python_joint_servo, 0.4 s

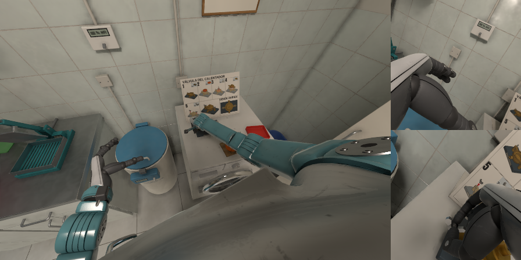R joints 32 17 -33 56 5 -44 40, 568 -258 56, 3 0 -100, 98 -19 3, 2, tips 17 34 106, 18 58 108, 7 45 63. L joints -17 14 -23 136 -13 -36 90, 388 79 334, 54 -77 -33, -84 -54 -12, 96, tips 15 12 123, 21 -106 124, 4 -106 125. Torso joints 524. Base. Camera 86 -33 724, 56 -27 -78, -44 -90 0
right.servo_j([0.550, 0.289, -0.573, 0.973, 0.094, -0.767, 0.692])
right.gripper.move(0.002)
right.move_thumb(0.017, 0.034, 0.106)
right.move_index(0.018, 0.058, 0.108)
right.move_middle(0.007, 0.045, 0.063)
left.servo_j([-0.303, 0.248, -0.400, 2.379, -0.226, -0.635, 1.572])
left.gripper.move(0.096)
left.move_thumb(0.015, 0.012, 0.123)
left.move_index(0.021, -0.106, 0.124)
left.move_middle(0.004, -0.106, 0.125)
torso.move(0.524)
base.move(0.000, 0.000, 0.000)

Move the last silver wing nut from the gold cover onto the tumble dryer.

right.servo_j([0.570, 0.188, -0.583, 0.760, -0.018, -0.623, 0.766])
right.gripper.move(0.000)
right.move_thumb(0.018, 0.038, 0.104)
right.move_index(0.019, 0.052, 0.105)
